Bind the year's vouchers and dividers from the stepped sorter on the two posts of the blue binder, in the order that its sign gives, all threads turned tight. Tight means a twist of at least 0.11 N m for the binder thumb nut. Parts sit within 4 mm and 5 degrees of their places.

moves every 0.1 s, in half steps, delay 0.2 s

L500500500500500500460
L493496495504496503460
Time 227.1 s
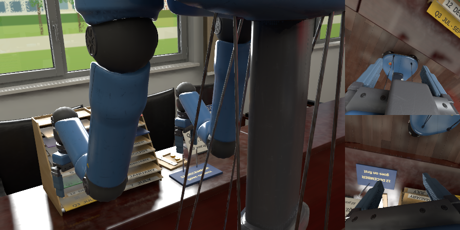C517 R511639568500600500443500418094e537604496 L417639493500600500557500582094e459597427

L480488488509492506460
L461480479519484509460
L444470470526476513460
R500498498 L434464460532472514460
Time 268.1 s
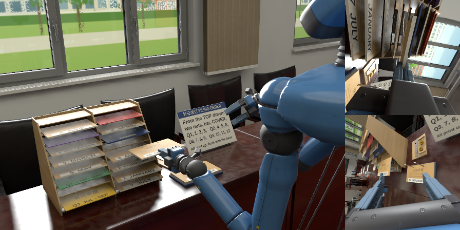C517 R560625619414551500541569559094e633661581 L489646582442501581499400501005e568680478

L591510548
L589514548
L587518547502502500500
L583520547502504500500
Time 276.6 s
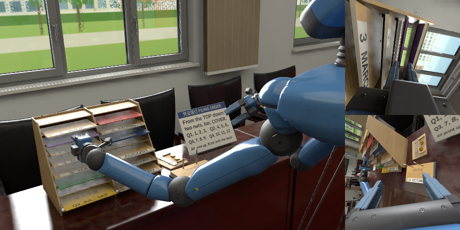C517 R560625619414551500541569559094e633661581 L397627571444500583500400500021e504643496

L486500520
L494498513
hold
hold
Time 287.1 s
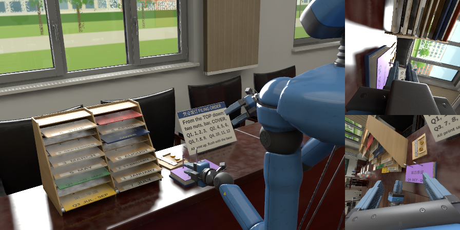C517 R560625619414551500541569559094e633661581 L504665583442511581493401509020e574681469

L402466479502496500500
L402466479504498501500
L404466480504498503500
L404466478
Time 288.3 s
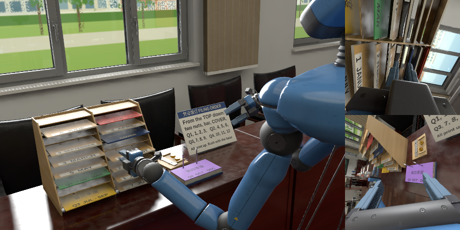C517 R560625619414551500541569559094e633661581 L436641568442503581498400502020e536671489

L406466480502502502500
L410468481502502502500
L418472480502502500500
L438478485502500500500
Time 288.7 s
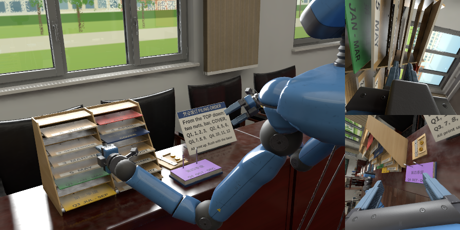C517 R560625619414551500541569559094e633661581 L417635564443501582500400501020e519661490

L461484491
L481492495
L496496499500500500500
L502500500
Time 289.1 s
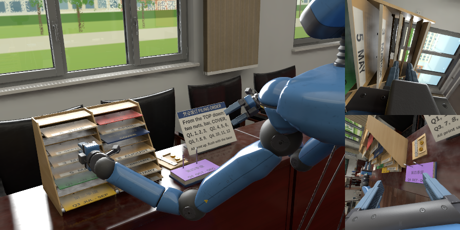C517 R560625619414551500541569559094e633661581 L405630562443500582500400500020e511654490

hold
hold
hold
L495512507
L489522516
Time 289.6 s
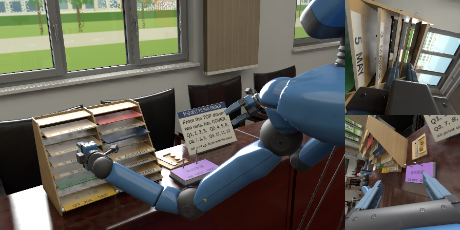C517 R560625619414551500541569559094e633661581 L405631562444500583500400500020e511654490

L486524524
L481520527
L481510527
L483504526
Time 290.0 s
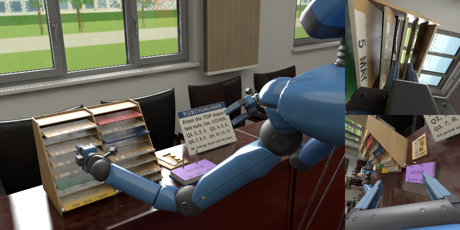C517 R560625619414551500541569559094e633661581 L401636567444500583500400500020e509651493

L484500524
L486498520
L492498511
hold
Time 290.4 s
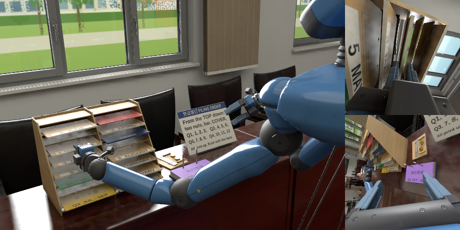C517 R560625619414551500541569559094e633661581 L398636572444500583500400500020e505646496

L500500500
L500500500500500502480
hold
hold
hold
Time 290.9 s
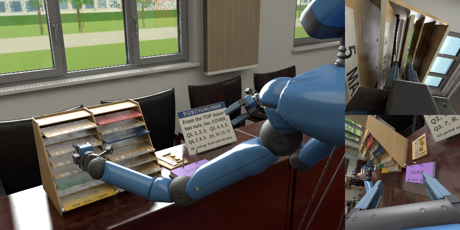C517 R560625619414551500541569559094e633661581 L397636572444499583501400500020e505645496

hold
hold
hold
hold
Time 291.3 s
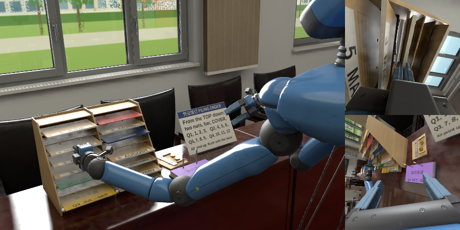C517 R560625619414551500541569559094e633661581 L397636573444500583501400500005e505645496

hold
hold
L502496500
hold
hold
L500498498
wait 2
L508496489
L519494475
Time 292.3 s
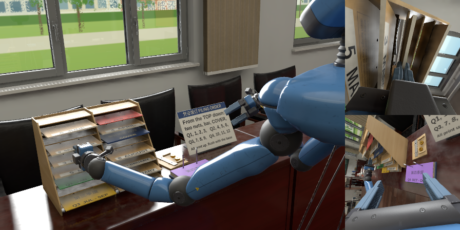C517 R560625619414551500541569559094e633661581 L397636572444500583501400500005e505645496

L527496460
L535496447
L545498437
L551498429
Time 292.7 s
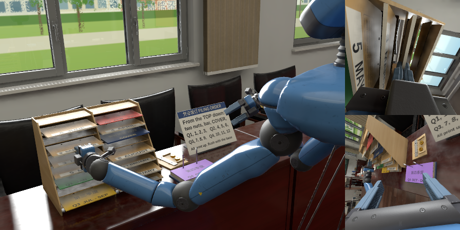C517 R560625619414551500541569559094e633661581 L402636566443500582500400500005e510653491

L548498433
L543498440
L541500448502496500500
L548504457502490500500
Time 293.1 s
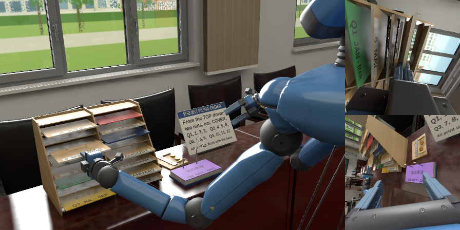C517 R560625619414551500541569559094e633661581 L413636549443500582500400500005e520663484

L567508473502486500500
L589510489502488502500
L598510511500494502500
L598510531500498500500
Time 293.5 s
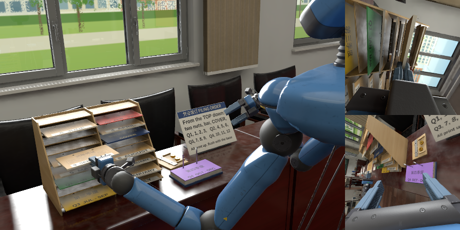C517 R560625619414551500542569559094e633661581 L425637543437499578500400500005e536672480

L596512545
L593514550
L591510552
L590510554500504500500
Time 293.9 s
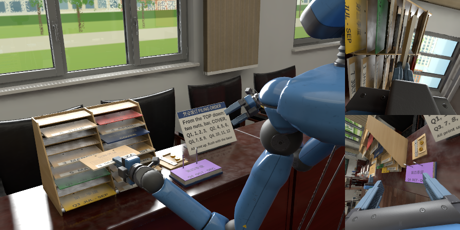C517 R560625619414551500542569559094e633661581 L447640550435500576500400500005e553678479

L590510558500506500500
L590512558
L588512558500504500500
L587510559500506500500
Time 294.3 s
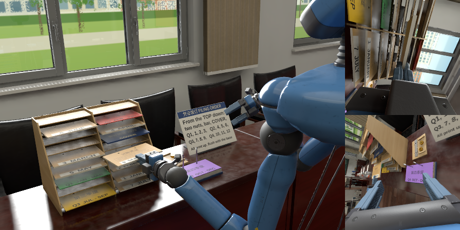C517 R560625619414551500541569559094e633661581 L467643562437500577500400500005e565680477

L587510559500506500500
L585512559500506500500
L587514559500506500500
L587516559500506500500
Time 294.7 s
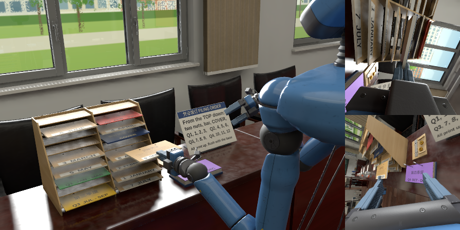C517 R560625619414551500541569559094e633661581 L487646575439501579500400500005e570681474

L585516559
L585516559500504500500
L585518559500506500500
L584520557
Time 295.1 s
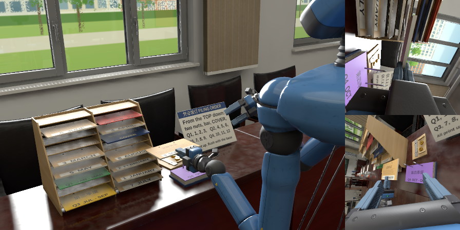C517 R560625619414551500542569559094e633661581 L509650590442501582500400501005e572681474

L575520549502502502500
L562522541
L536526524
L513524508
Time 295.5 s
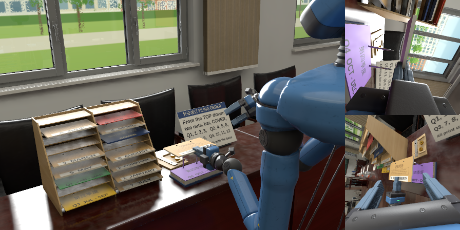C517 R560625619414551500542569559094e633661581 L524654600444500583500400500005e572681478

L502514500
L500504500
hold
hold
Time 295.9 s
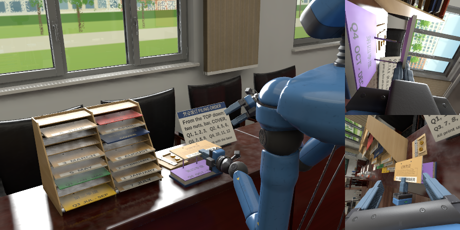C517 R560625619414551500541569559094e633661581 L527658602444500583500400500005e572681478

L500508500502502500500
L498518500
L498524498
L500528498
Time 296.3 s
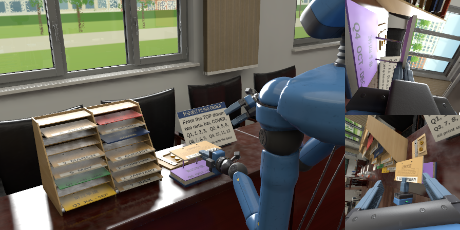C517 R560625619414551500541569559094e633661581 L527660602445499583500400500005e572681477

L502540500500500500500
L502552502498500500500
L500552500495500495500
L500542500489500492500
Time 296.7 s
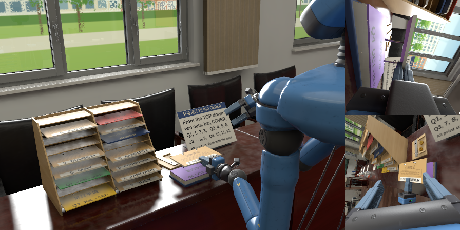C517 R560625619414551500541569559094e633661581 L527671603445501583500400501005e572681475

L498530500487500492500
L500520500489500492500
L500510500493500495500
hold
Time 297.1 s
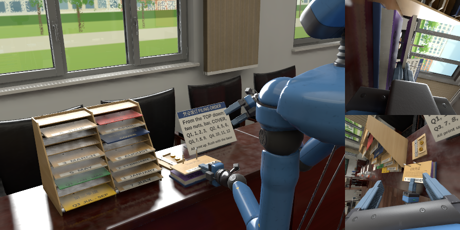C517 R560625619414551500541569559094e633661581 L527678602445512583493401510005e572681476

hold
hold
L500498500500500500512
hold
hold
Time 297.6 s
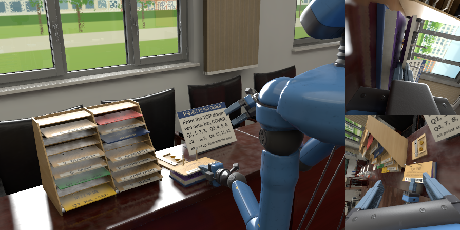C517 R560625619414551500541569559094e633661581 L527678603445513583493401510005e572681476

hold
hold
hold
hold
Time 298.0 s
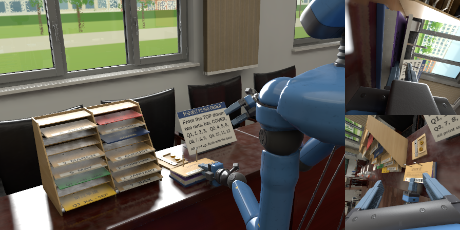C517 R560625619414551500541569559094e633661581 L527678603445512583493401510018e572681476

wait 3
L500500498
hold
L500500500
hold
hold
L510500488
L519500475
L522496465
